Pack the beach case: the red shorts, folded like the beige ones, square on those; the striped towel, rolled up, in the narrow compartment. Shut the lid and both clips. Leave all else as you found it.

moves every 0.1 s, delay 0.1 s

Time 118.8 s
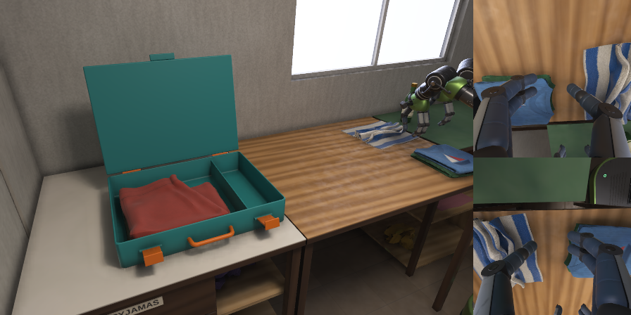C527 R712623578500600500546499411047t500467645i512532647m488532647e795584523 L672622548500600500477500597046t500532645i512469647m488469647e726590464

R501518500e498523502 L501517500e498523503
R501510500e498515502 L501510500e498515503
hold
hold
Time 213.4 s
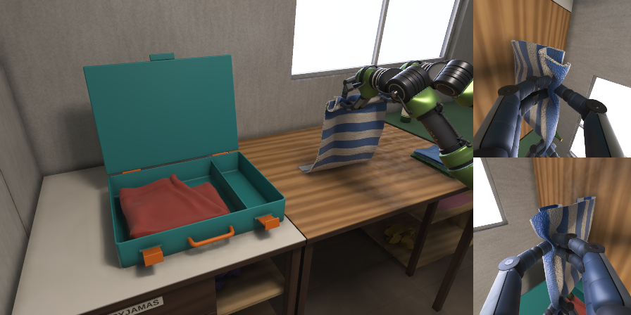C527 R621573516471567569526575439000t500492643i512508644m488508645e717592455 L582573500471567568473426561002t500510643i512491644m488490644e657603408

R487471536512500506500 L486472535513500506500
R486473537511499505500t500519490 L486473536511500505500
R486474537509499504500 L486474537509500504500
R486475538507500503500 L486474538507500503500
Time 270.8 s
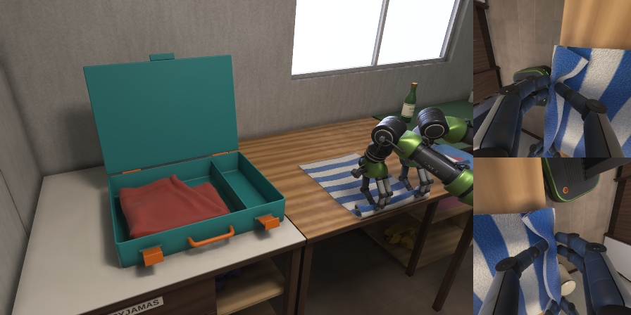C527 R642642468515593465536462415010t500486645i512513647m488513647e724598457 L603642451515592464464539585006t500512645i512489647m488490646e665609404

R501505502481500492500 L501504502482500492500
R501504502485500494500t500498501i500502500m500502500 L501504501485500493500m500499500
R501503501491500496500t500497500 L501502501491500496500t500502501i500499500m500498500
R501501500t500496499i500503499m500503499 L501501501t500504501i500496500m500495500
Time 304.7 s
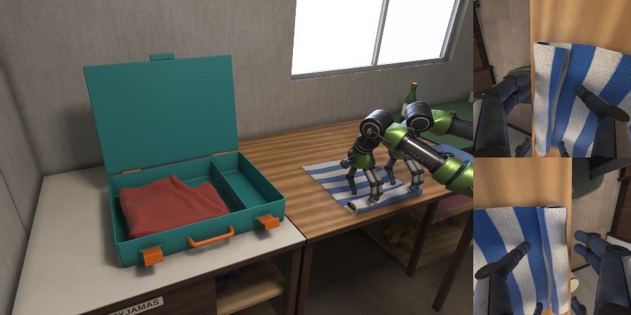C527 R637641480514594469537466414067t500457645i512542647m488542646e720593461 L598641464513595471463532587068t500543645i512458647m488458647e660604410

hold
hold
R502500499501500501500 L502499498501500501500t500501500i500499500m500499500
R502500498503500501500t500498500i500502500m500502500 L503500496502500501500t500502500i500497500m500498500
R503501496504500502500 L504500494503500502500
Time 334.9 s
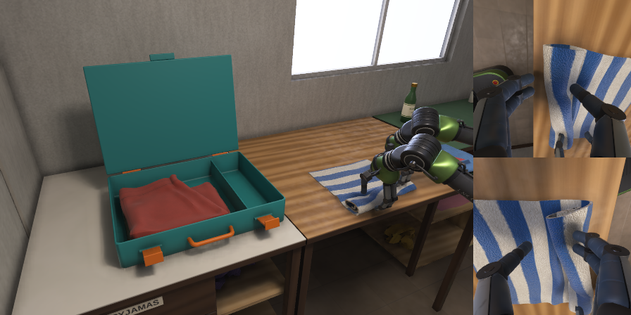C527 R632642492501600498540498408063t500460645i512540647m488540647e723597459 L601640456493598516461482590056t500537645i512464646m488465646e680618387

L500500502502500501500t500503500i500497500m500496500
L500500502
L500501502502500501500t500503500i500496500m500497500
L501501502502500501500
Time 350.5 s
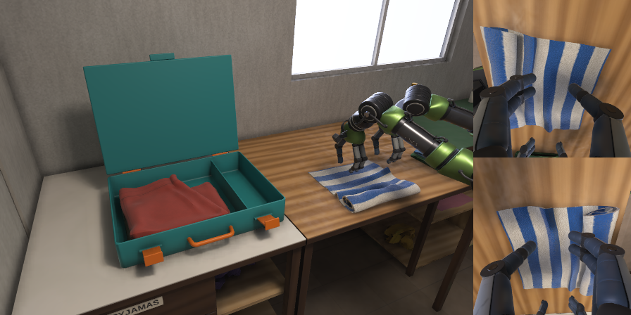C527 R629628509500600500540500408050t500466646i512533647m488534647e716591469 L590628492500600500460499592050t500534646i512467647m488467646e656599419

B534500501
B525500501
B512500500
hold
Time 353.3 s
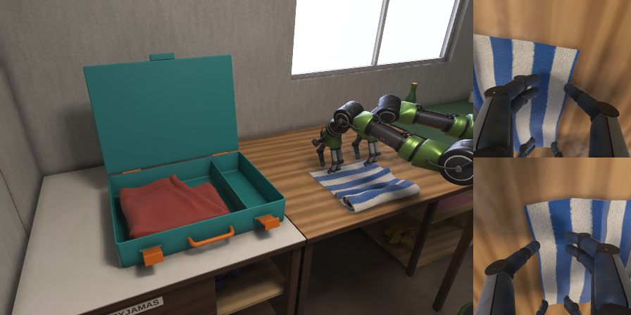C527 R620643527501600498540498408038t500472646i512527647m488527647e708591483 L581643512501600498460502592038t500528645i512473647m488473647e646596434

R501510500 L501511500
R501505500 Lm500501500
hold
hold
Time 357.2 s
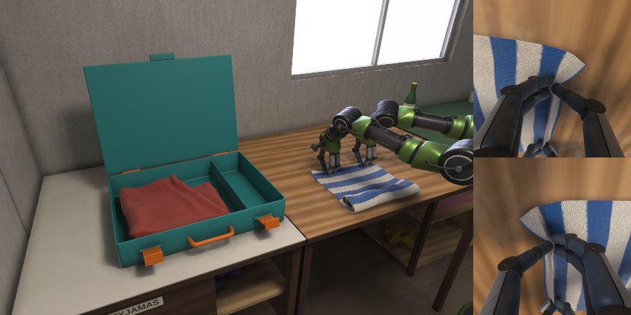C527 R619647528501600498540498408000t500492642i512508644m488508644e708590483 L580647513501600498460502592000t500507642i512493644m488493645e646596434

R502476497502500501500 L504477493502500501500
R502473496 L504472491
R503471493502500501500i500487494 L504471489502500501500
R504471490502500501500 L505471488502500501500
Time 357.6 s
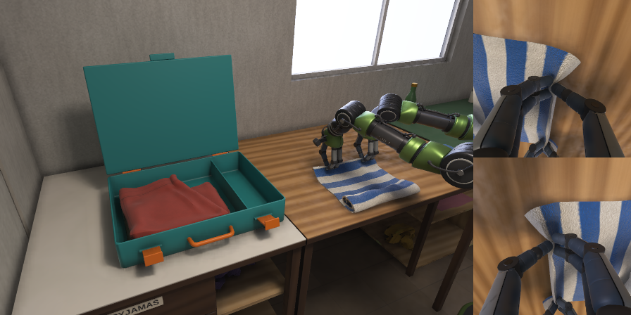C527 R620639527500600500540500408000t500492642i512508644m488508644e708591482 L581638510500600500460500592000t500507642i512493644m488493645e647598432

R506473486502500501500 L506473486
R507474484502500501500 L507474484502500501500
R508475482502500501500 L507475482
R508476481 L508476481
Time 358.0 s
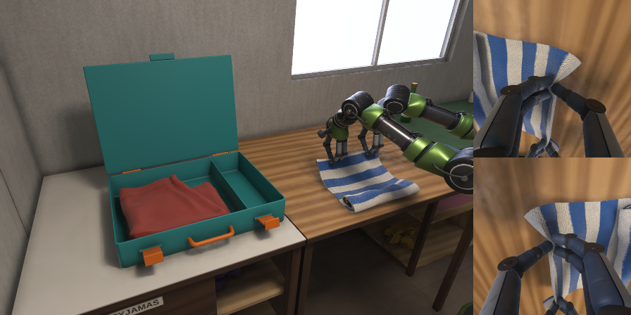C527 R621630523499600502540502408000t500492642i512508644m488508644e709593479 L583630506499600502460497592000t500507642i512493644m488493645e648600429

R509478480502500501500 L508477481501500501500
R509479479 L509479480502500501500
R510480478502500500500 L509480478
R510481476 L509481476502500500500
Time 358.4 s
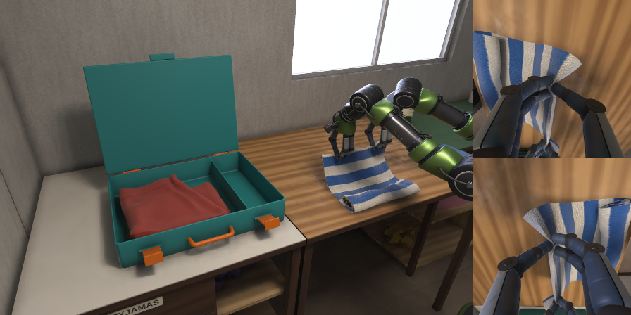C527 R623622516498600504540505408000t500492642i512508644m488508644e711596476 L585622499498600504460495592000t500507642i512493644m488493644e650603426

R510484475501500500500 L510484475
R510486475502501501500 L511486474501500501500
R511488474 L511488473501500501500
R512490473502500501500 L511489472502500501500
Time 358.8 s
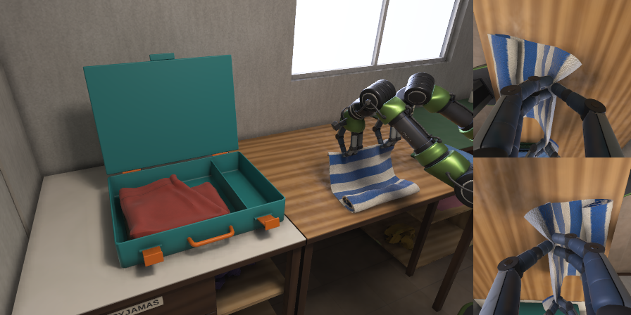C527 R626617507497600506540507408000t500492642i512508644m488508644e712598471 L588617491497600507460493592000t500507642i512493644m488493644e652606421

R512492472 L511491472
R512493471502500501500 L512493472
R512496471 L512495472501500501500
R512498471502500500500 L512498472502500501500
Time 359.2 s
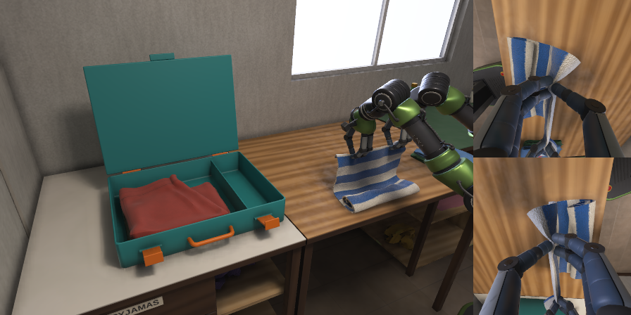C527 R630614498496600509539510409000t500492642i512508644m488508644e715601466 L592614481496600509460491591000t500507642i512493644m488493644e655610416

R512501472502500500500 L512501471502500501500
R512504473502500501500 L511504472502500500500
R510506476 L510506476t500483491
R509507480501500500500 L509507480501500501500
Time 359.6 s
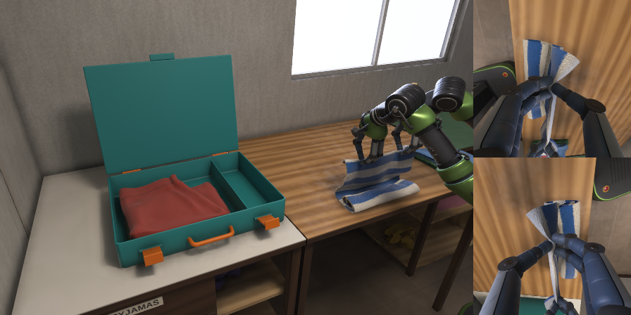C527 R634614488495599511539512409000t500492642i512508644m488508644e718604461 L596614471495599511461488591000t500507642i512493644m488493644e660614409

R507506485501500500500 L507506485501500501500
R506505489 L505505489
L503503494
hold
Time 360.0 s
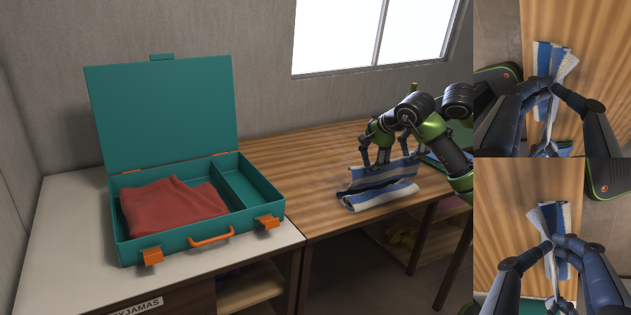C527 R636616482495599512539513409000t500492642i512508644m488508644e721606459 L598616465494599513461486591000t500507642i512493644m488493644e664617404

R501500500
hold
hold
hold
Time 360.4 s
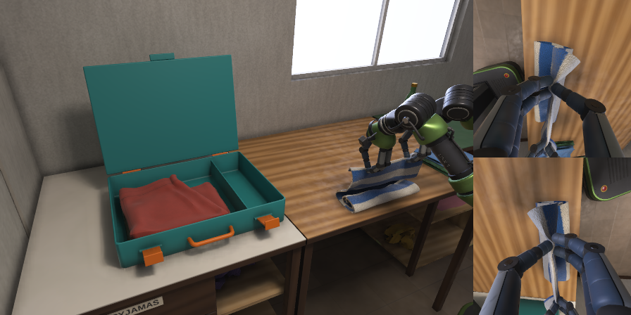C527 R636617481495599512539513409000t500492642i512508644m488508644e722606458 L598617465494599512461486591000t500507642i512493644m488493644e665617404

hold
hold
hold
hold
R503500497501500501500 L503500497
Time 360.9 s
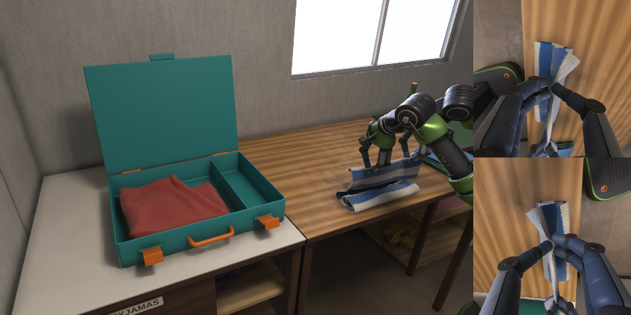C527 R636617481495599512539513409000t500492642i512508644m488508644e722606458 L598617465494599512461486591000t500507642i512493644m488493644e665617404

R504501495 L504500494501500500500
R505502491 L505502490
R506503488501500500500 L506503488501500501500
R508505484502500501500 L507506485501500501500
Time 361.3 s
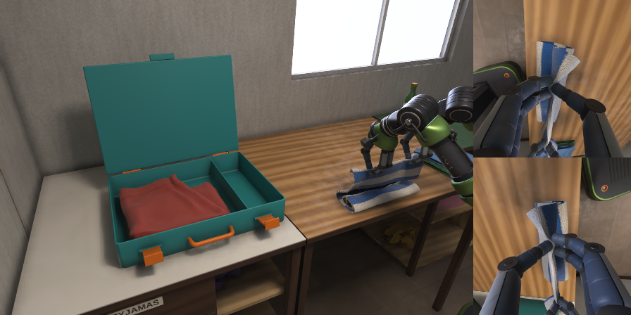C527 R637617479494599513539514409000t500492642i512508644m488508644e723607458 L599617463495599513461486591000t500507642i512493644m488493644e666617402

R509508482 L508507482502500501500
R509510481502500501500 L509509481502500501500
R509511481502500501500 L509510481502500501500
R508512482 L508512482502500501500
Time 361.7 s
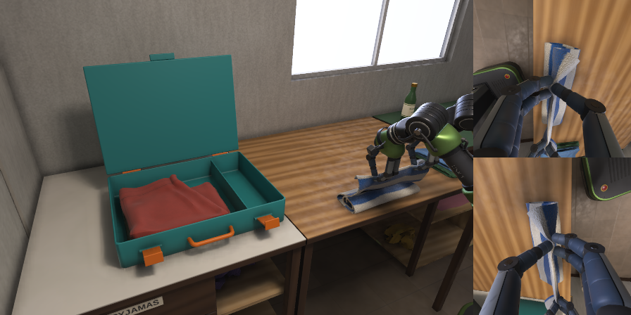C527 R640621472493598516539517410000t500492642i512508644m488508644e727609454 L602621456493599516461483590000t500507642i512493644m488493644e673620396

R508513483502500501500 L508514482502500501500
R507515484 L507515483502500501500
R507517484502500500500 L507516485
R506517487502500501500 L506517487502500501500
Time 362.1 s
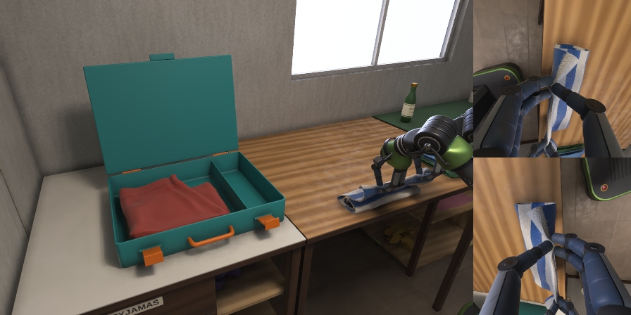C527 R642625467492598518539519410000t500492642i512508644m488508644e730611453 L604625450492598518461480590000t500507642i512493644m488493644e679621392

R506518489502500501500 L506518489
R505518492 L505517491
R504515494501500501500 L504515494501500501500
R503512496 L502512496
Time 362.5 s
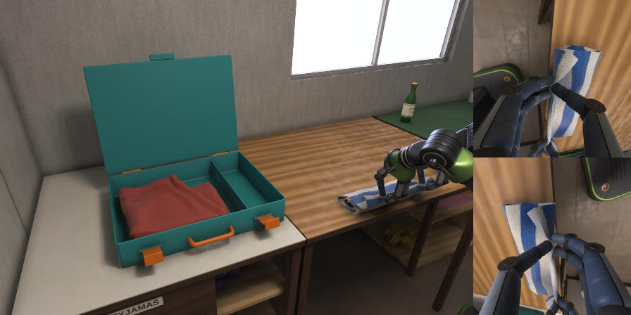C527 R643632463491598520539521410000t500492642i512508644m488508644e734613451 L605632447492598519461479590000t500507642i512493644m488493644e685622389

R502509498 L502509498
R502505499 L501505499
hold
hold
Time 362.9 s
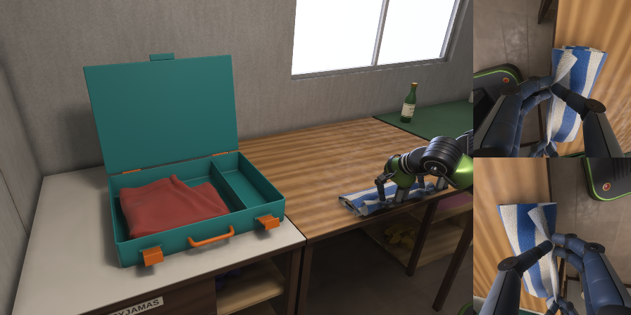C527 R644635463491598520539522410000t500492642i512508644m488508644e735614451 L605635446491598520461478590000t500507642i512493644m488493644e688622387

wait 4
R501499500501500500500 L501499500501500500500
R501500500 L502500500
R501502499 L502502499
R502504499 L502504499
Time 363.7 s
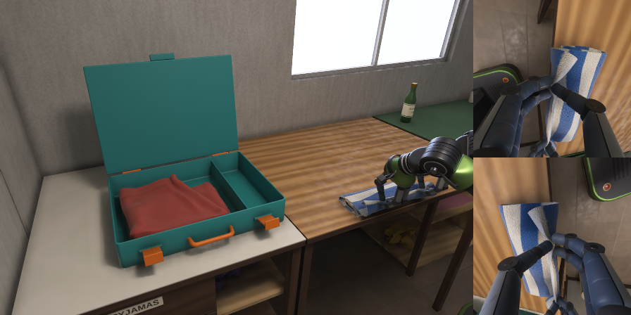C527 R644635463491597521539523411000t500492642i512508644m488508644e735614451 L605635446491597521461477589000t500507642i512493644m488493644e688622387

R502507499 L501506499
R502510499501500501500 L502509499501500501500
R502513499 L502513499
R502515500502500501500 L502515499502500501500
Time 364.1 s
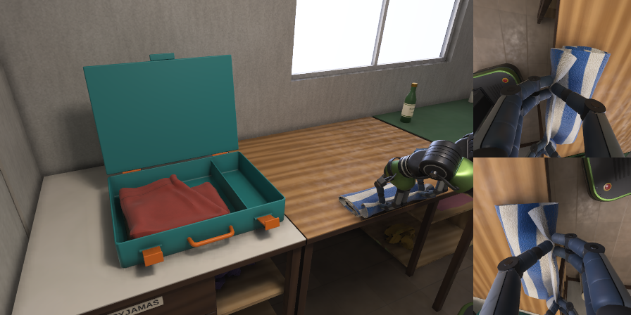C527 R644637462491597521539523411000t500492642i512508644m488508644e736614451 L606637446491597521461477589000t500507642i512493644m488493644e690622387

R501515502503500501500 L500515502503500501500
R499514505504500502500 L499513505504500502500
R497510509504500502500 L497510509504500502500
R496506512505500503500 L496507512505500503500
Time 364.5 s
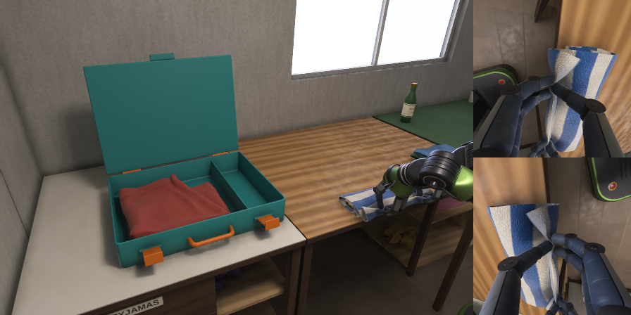C527 R644643463490596524538526412000t500492642i512508644m488508644e738615451 L605643446490596524462474589000t500507642i512493644m488493644e693622385

R495503514505500502500 L495503514505500503500
R495502515505500502500 L495502515505500502500
R495501515504500502500 L495500515504500502500
R495501515503500502500 L494500515504500502500
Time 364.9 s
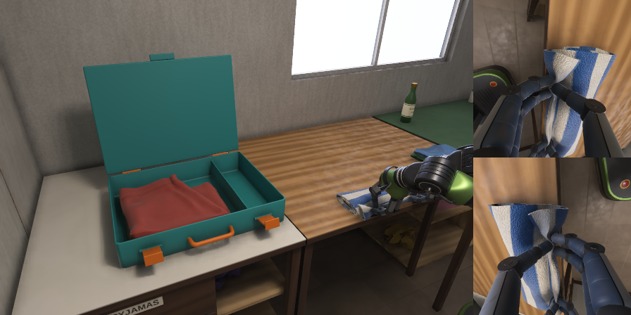C527 R642645468487595530538532413000t500492642i512508644m488508644e738615452 L603645451487595530463468587000t500507642i512493644m488493644e693622385

R495501515503500502500 L494500515
R495500515 L495500515502500501500i500513494
R496500513502500501500 L495500513502500501500
R497499511 L496499510
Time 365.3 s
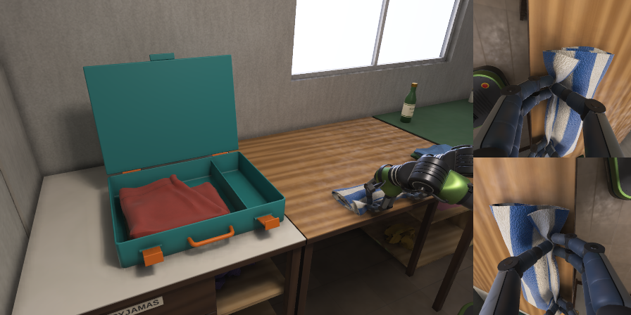C527 R639645473486593533537536414000t500492642i512508644m488508644e738615453 L601645457486593533463464586000t500507642i512493644m488493644e690622386

R498500508 L498499508
R499499506 L499499506
hold
hold
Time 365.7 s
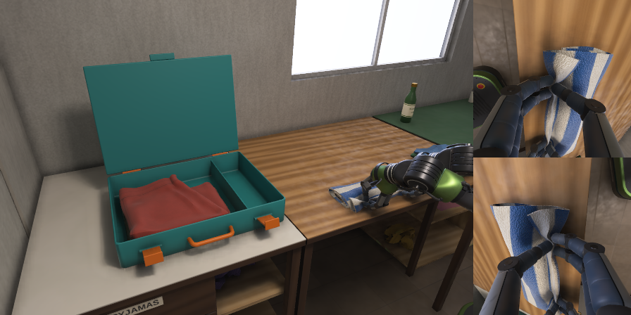C527 R638645476485593534537537415000t500492642i512508644m488508644e737615454 L600645460485593534464463585000t500507642i512493644m488493644e688622387

hold
L501499499
R501499499498500499500 L501498499498500499500t500485492i500512495m500512495
R502498498496500498500t500516492i500488495 L502498498496500498500t500487494i500510496m500511496
R502498498494500498500t500515492m500488495 L502497498494500498500t500488494i500509496m500510496
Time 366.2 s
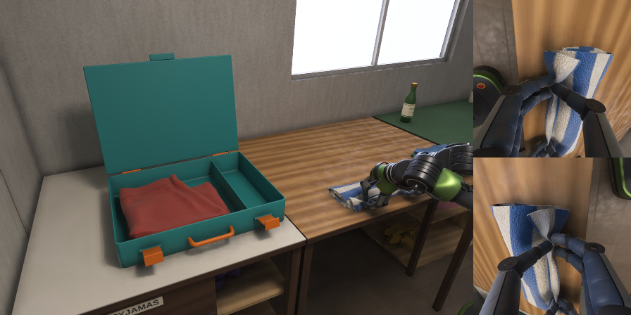C527 R638645476486593533537536414000t500492642i512508644m488508644e737614454 L600645460486593533463464586000t500507642i512493644m488493645e688622387

R502498497492500497500t500511495i500492497m500492497 L502498497492500497500t500492497i500506498m500506498
R503498496491500496500t500500501i500501500m500501500 L503498496491500496500t500502500i500497500m500498500
R503498495491500496500t500493503i500507502m500507502 L503498495491500496500t500508503i500492502m500493502
R504498494491500496500t500489503i500509502m500509502 L504498494491500496500t500509503i500491502m500492502
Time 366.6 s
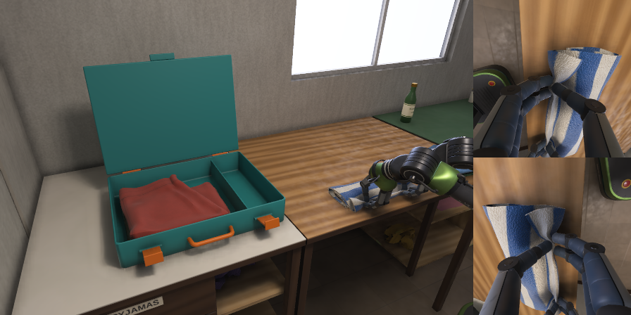C527 R638645475490597524538526411001t500491643i512509645m488509645e735614454 L600645459490596524462474589000t500509643i512492645m488492645e685622389

R505499492492500497500t500489503i500509502m500509502 L505499492492500497500t500510502i500491501m500490501
R505500490493500498500t500494501i500505501m500505501 L505500490493500497500t500505500i500495500m500494500
R506501488494500498500t500496500i500504500m500504500 L506501488494500498500t500505500i500495500m500495500
R507501486495500498500i500503500m500503500 L507501486495500498500t500504500i500496500m500496500
